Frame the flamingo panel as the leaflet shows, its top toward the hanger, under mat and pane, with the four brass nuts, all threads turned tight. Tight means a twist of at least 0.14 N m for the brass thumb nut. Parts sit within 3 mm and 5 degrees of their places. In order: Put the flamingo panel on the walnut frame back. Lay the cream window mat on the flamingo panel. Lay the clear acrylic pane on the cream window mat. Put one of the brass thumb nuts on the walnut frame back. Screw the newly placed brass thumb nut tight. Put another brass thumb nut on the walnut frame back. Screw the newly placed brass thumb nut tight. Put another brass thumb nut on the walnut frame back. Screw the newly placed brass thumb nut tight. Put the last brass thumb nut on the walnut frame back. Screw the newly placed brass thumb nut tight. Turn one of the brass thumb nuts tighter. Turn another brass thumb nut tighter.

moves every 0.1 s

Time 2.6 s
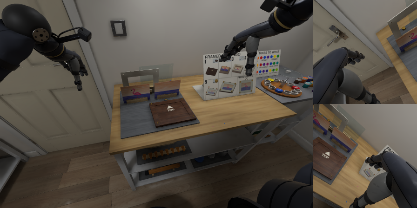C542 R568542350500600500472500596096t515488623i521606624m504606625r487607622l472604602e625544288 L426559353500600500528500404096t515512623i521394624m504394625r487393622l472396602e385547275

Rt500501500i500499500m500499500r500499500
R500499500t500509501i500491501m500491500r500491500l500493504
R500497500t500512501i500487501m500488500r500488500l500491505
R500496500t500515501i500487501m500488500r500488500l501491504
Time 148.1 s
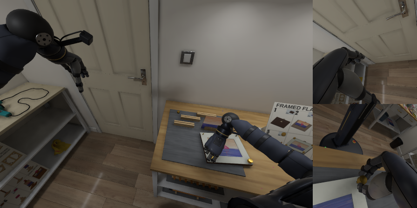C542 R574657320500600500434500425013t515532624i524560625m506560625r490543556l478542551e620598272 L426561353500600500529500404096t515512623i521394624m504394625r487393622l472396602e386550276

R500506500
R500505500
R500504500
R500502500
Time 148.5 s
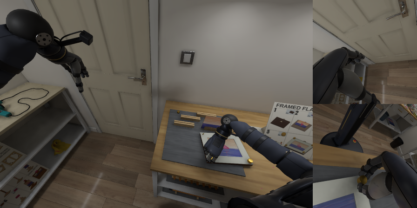C542 R574659320500600500434500425013t515532624i524560625m506560625r490543556l478542551e619599272 L426561353500600500529500404096t515512623i521394624m504394625r487393622l472396602e386550276

hold
Rt500513496m501494498
Rt500511497i498493498m501495498
R500500500500501500500t500510497
R500500500500506500500i498494498m500496498
R500500500500513500500
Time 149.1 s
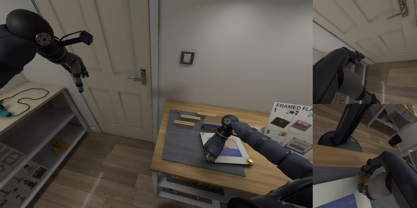C542 R574659320500600500429500429014t514532624i524560625m507561625r490543556l478542551e619599271 L426561353500600500529500404096t515512623i521394624m504394625r487393622l472396602e386550276

R500500500501523500500
R500500500501533500500t502510497
R500500500500542500500
R499500500500548500500e501507454
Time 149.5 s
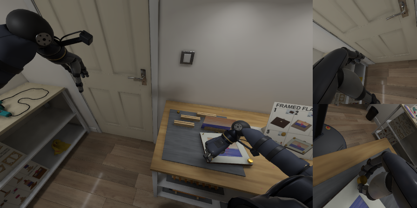C542 R574659320500600500403500475014t514532624i524560625m507561625r490543556l478542551e622598260 L426561353500600500529500404096t515512623i521394624m504394625r487393622l472396602e386550276

R500500500500551500500
R500500500500551500500t502513497i498493498m500495498
R500500500501551500500t502514496i498492497m499494498
R500500500501551500500e477517451
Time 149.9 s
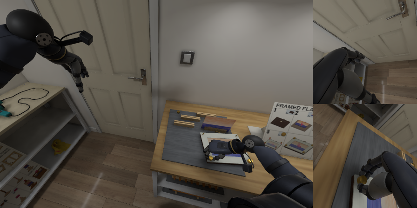C542 R574659320500600500413500549014t514532624i523561625m506561625r490543556l478542551e619603238 L426561353500600500529500404096t515512623i521394624m504394625r487393622l472396602e386550276

R500500500500551500500t503514496e467524455
R500499501500551500500
R500499501500551499500e443537468
R500500501500551499500
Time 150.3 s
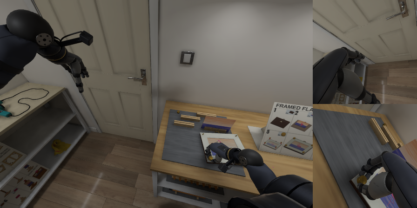C542 R574659320500600500471500596014t515532624i523561625m506560625r490543556l478542551e600616221 L426561353500600500529500404096t515512623i521394624m504394625r487393622l472396602e385550276

R500500500500551500500e429537488
R500500500500551499500e449525499
R500500500499551499500e471516511
R500500501499551500500e486513522
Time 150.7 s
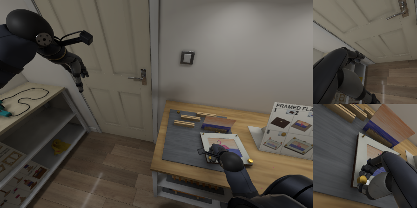C542 R574659320499600500546501589014t515532624i523561625m506560625r490543556l478542551e578627219 L426561353500600500529500404096t515512623i521394624m504394625r487393622l472396602e386550276

R500500501500552500500e494513533
R500500500500552499500e500513543
R501499501499551499500e493514548
R501499501498547499500e475515544
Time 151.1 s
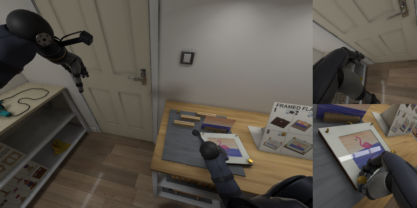C542 R574659320499600501595500532014t515531624i523560625m506560625r490543556l478542551e575633235 L426561353500600500529500404096t515512623i521394624m504394625r487393622l472396602e386550276

R500499500498530499500
R500499500499511499500
hold
hold
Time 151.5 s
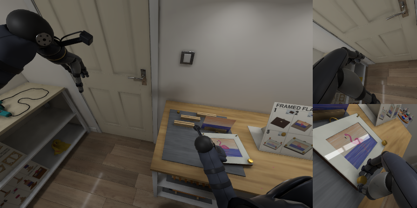C542 R574659320500600500599500515014t514531624i523560625m506560625r490543556l478542551e568635241 L426561353500600500529500404096t515512623i521394624m504394625r487393622l472396602e385550276

R500500500499498500500t501507498i499496499m500497499
R500500500499494500500t500501500i500500501m500500501
R500499500500485500500t500498500i500502500m500502500
R500500499500475500500t500497500i500503500m500503500e529490482
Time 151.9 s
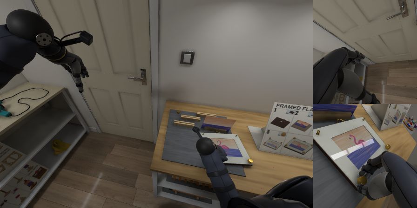C542 R574659320500600500595500530018t514529625i523562626m506562626r490543556l478542551e571634239 L426561353500600500529500404096t515512623i521394624m504394625r487393622l472396602e386550276

R500501499500463500500t500497500i500504499m500504499
R500501499500452501500t500494500i500506500m500508500r500499502l500499501e558470470
R500500499500447501500t500496500i500505500m500506500r500496503l501497503
R500499499500447500500r500499505l500499504e570448482
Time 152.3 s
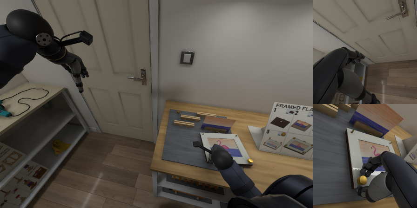C542 R574659320501600499553500585030t514524624i523568625m506569626r490540558l478540553e594623228 L426561353500600500529500404096t515512623i521394624m504394625r487393622l472396602e385550276

R499500500500447501500t501499500i500502500r500499504l501498504
R499500500500446501500r500501505l501499505
R500500500500446501500
R500500499500448501500r500500503l500500503e552423538
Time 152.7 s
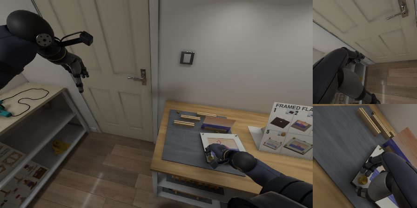C542 R574660320501600499476501597031t515524624i523570625m506570626r490541564l479539558e623594232 L426561353500600500529500404096t515512623i521394624m504394625r487393622l472396602e385550276

R501499500500459501500e533441537
R501499501501470501500r500499502e517460532
R500499501500474501500e512465532
R500500500500475501500e508469533
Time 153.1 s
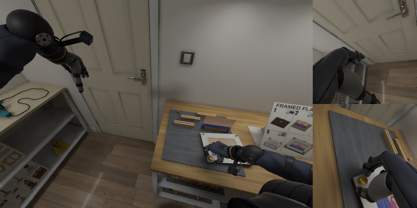C542 R574659320501600500434501575031t515524624i523570625m506570626r490540566l478539559e633573247 L426561353500600500529500404096t515512623i521394624m504394625r487393622l472396602e386550276

R500500501500476500500e504480526
R501500501500475500500e501492518
R501500500500474500500e499504510
R500499500500474501500e497514504
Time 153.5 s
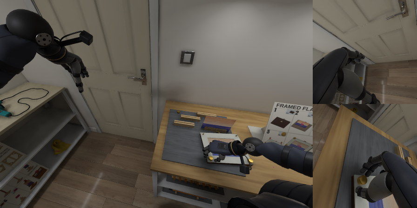C542 R574659320501600500411501546031t515524624i523570625m506570626r490540566l479539559e634569255 L426561353500600500529500404096t515512623i521394624m504394625r487393622l472396602e386550276

R499499500500470501500e496515510
R499500499500465500500
R499500500500462500500
R500499501500463500500e494504529
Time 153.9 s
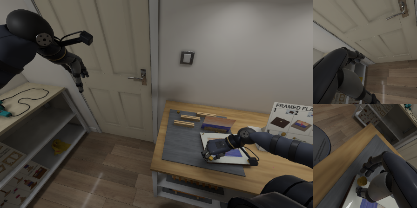C542 R574659320500600500400500496031t515524624i523570625m506570626r490540566l479539559e632572264 L426561353500600500529500404096t515512623i521394624m504394625r487393622l472396602e385550276

R501499501500466500500e491524515
R500500499500467500500e487539506
R500500499500462500500e483540512
R500500500500454500500
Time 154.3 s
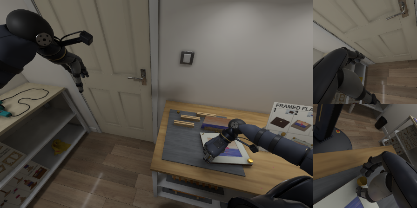C542 R574659320499600501417500444031t515524624i523570625m506570626r490540566l479539559e627585270 L426561354500600500529500404096t515512623i521394624m504394625r487393622l472396602e385550276

R500500502500463500500
R499499502499483499500
R500500499499496499500
hold
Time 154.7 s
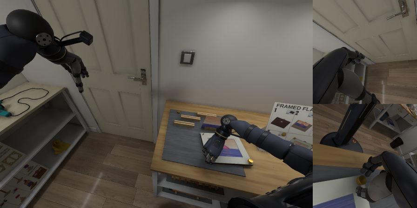C542 R574659320500600500434500425031t515524624i523570625m506570626r490540566l479539559e623590275 L426561353500600500529500404096t515512623i521394624m504394625r487393622l472396602e386550276

Rt500501500m500498499
Rt500505500i500495500m500494499
hold
R500500501t500505500i500495500m500495500
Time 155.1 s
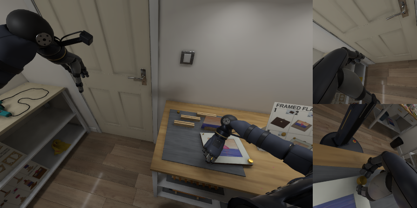C542 R574659320500600500434500425022t515528624i523566625m506564625r490540566l479539559e623590275 L426561353500600500529500404096t515512623i521394624m504394625r487393622l472396602e386550276

R501500500501501500500t500505500i500495500m500496500
Ri500495500m500496500
R501500499500501500500t500499500i500495500m500496500
R500500500499502500500m500501500
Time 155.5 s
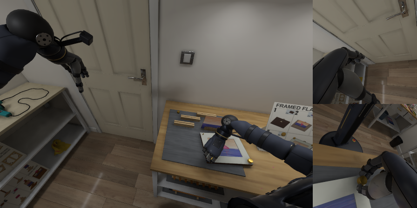C542 R574659320500600500433500426017t515529625i523561626m506561626r490540566l479539559e623590275 L426561353500600500529500404096t515512623i521394624m504394625r487393622l472396602e386550276

R500501500500503500500t501508498i500498499m500498499r500500499
R501500500500508500500t501513497i499496498m500496498r500500497l501501498
R501500500500517500500t501514496i499495498m500494498
R500500500500527500500t501510497m500495498r500500497l501500497
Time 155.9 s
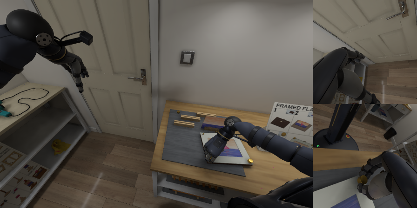C542 R574660320500600500420500440014t515532624i523561625m506561625r490540563l479540557e624588273 L426561353500600500529500404096t515512623i521394624m504394625r487393622l472396602e385550276

R500500500500536500500r500500497l500500498
R500500500500541500500l500500498
R499500500501542500500t502511497m500494497r500500497l500500498e510491465
R500500500501543500500t502512497i499494498m500493497l500501498e504505456
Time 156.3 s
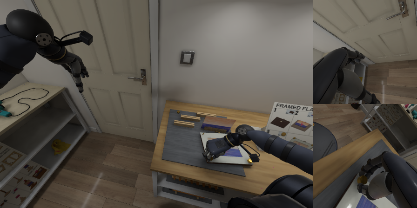C542 R574660320500600500400500496014t515531624i524560625m506561625r491540560l479540555e630581262 L426561353500600500529500404096t515512623i521394624m504394625r487393622l472396602e385550276

R501500500500546500500t502514496i499494498r500500497l500501498
R500500500500550500500l500501498e495513450
R500500500500552500500i499493498r499501498l500501498e480535440
R500500500500552500500l500501498e467548439
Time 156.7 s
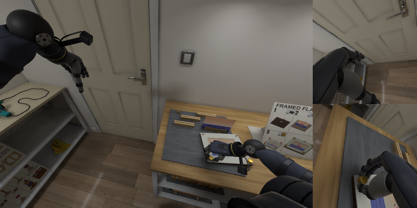C542 R574660320500600500424500565014t515532624i524561625m506561625r490541557l478541552e627590239 L426561353500600500529500404096t515512623i521394624m504394625r487393622l472396602e386550276

R500500500500552499500e455552447
R500500500500553499500r500502499
R500500501500554499500
R500500501500554499500e423554481
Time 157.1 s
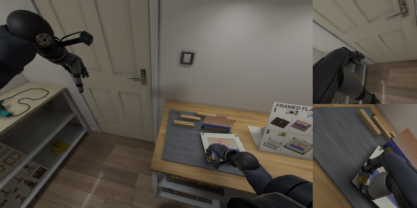C542 R574660320500600500493500600014t515532624i524560625m506561625r490542556l478542551e602613220 L426561353500600500529500404096t515512623i521394624m504394625r487393622l472396602e386550276

R500500501500554499500e425546496
R500500500499554500500e446533511
R500500500499553500500e473522526
R500500501499553499500e490517538
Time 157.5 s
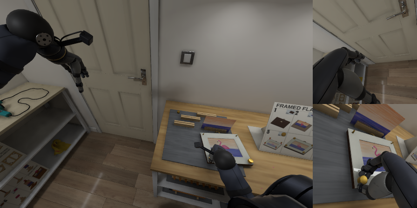C542 R574660320499600500567501574014t515532624i524560625m506561625r490542556l478542551e579628223 L426561353500600500529500404096t515512623i521394624m504394625r487393622l472396602e386550276

R501500501499554499500e483518545
R501499501499554499500
R499499500499541499500e462515535
R498499500499520499500
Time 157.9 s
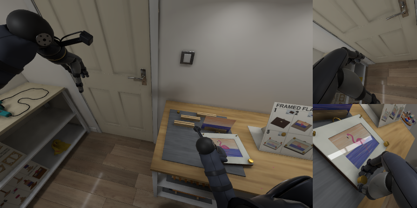C542 R575660320500600501599500516014t515532624i524560625m506561625r490542556l478542551e567635239 L426561353500600500529500404096t515512623i521394624m504394625r487393622l472396602e386550275

Rt502511497i499496498
Rt502510498i499496499m499494498
Rt502509498
Ri499496499
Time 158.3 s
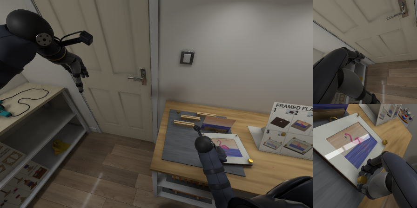C542 R574660320500600500599500515014t516532625i524560625m506561625r490542556l478542551e565636241 L426561353500600500529500404096t515512623i521394624m504394625r487393622l472396602e385550276

Rt501507498i499497499m500496498
R500500500500498500500t500502499i500499499m500499499
R500499500500495500500t500499500i500501500m500501500
R500499499500486500500t500498500i500502500m500502500
